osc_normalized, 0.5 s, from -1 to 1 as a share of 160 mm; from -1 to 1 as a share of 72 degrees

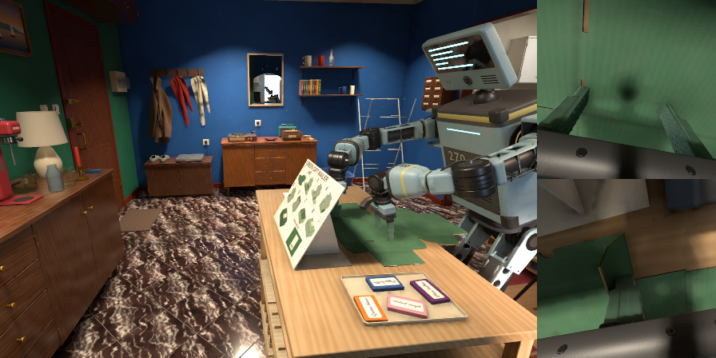R 594 -113 879, 0 1 -100, 0 -100 -1, 0. L 451 58 836, -17 0 -99, 0 -100 0, 89. Base. Camera 1020 1053 1351, -11 -96 -28, -99 11 -1

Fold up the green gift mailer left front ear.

[0.000, 0.184, -0.231, 0.000, 0.000, 0.000, 1.00, 0.000, 0.000, 0.000, 0.000, 0.000, 0.000, -0.62, 0.000, 0.000, 0.000]
